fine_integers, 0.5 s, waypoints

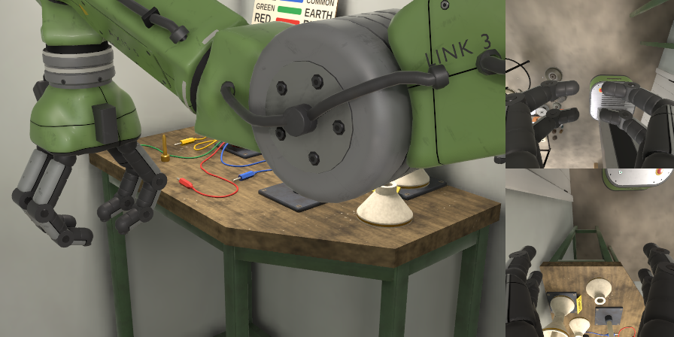R 403 -336 175, 0 0 -100, 0 100 0, 126, tips 18 -74 147, 18 74 147, -18 74 147, -18 -74 147. L 506 239 176, 1 0 -100, 0 -100 0, 23, tips 18 20 130, 18 -19 131, -18 -20 131, -18 20 131. Base. Camera -39 485 451, 73 -59 -34, -63 -78 -1
40332,-33576,17515,6,31409,23,12610,1843,-7382,14668,1842,7363,14674,-1842,7363,14674,-1842,-7363,14674,50631,23911,17606,-31409,11,-138,2312,1842,1979,13039,1842,-1932,13063,-1842,-1992,13054,-1842,1991,13052,0,0,0

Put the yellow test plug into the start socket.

40443,-33461,17492,7,31428,19,12610,1843,-7381,14668,1842,7362,14674,-1842,7362,14674,-1842,-7362,14674,50745,24020,17511,-31413,11,-107,2329,1842,1966,13118,1842,-1960,13076,-1842,-1944,13080,-1842,1944,13078,10497,8793,-2481
